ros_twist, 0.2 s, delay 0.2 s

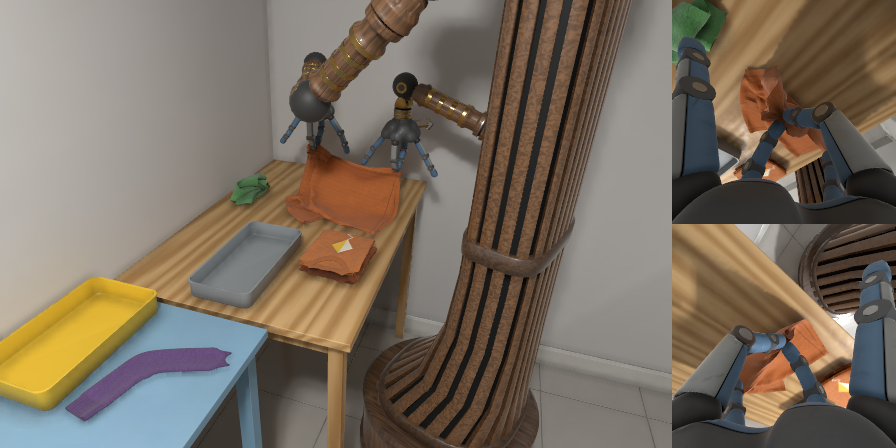R 379 -162 963, 1 1 -100, -26 97 0, 0, tips 0 -10 174, 129 0 171, 0 8 173, -125 0 173. L 664 -58 1005, 0 0 -100, 34 -94 0, 1, tips 0 11 176, 129 0 171, -1 -9 174, -116 0 177. Base. Camera -452 1206 1580, 55 -69 -47, -77 -63 2

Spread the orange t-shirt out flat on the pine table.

right_twist: {linear: {x: 0.000, y: 0.000, z: 0.000}, angular: {x: 0.00, y: 0.00, z: 0.00}}
right_gripper: {position: 0.000}
right_thumb: {thumb_x: 0.000, thumb_y: 0.000, thumb_z: 0.000}
right_index: {index_x: 0.000, index_y: 0.000, index_z: 0.000}
right_middle: {middle_x: 0.000, middle_y: 0.000, middle_z: 0.000}
right_ring: {ring_x: 0.000, ring_y: 0.000, ring_z: 0.000}
left_twist: {linear: {x: 0.000, y: 0.000, z: 0.000}, angular: {x: 0.00, y: 0.00, z: 0.00}}
left_gripper: {position: 0.000}
left_thumb: {thumb_x: 0.000, thumb_y: 0.000, thumb_z: 0.000}
left_index: {index_x: 0.000, index_y: 0.000, index_z: 0.000}
left_middle: {middle_x: 0.000, middle_y: 0.000, middle_z: 0.000}
left_ring: {ring_x: 0.000, ring_y: 0.000, ring_z: 0.000}
cmd_vel: {linear: {x: 0.000, y: 0.000}, angular: {z: 0.00}}
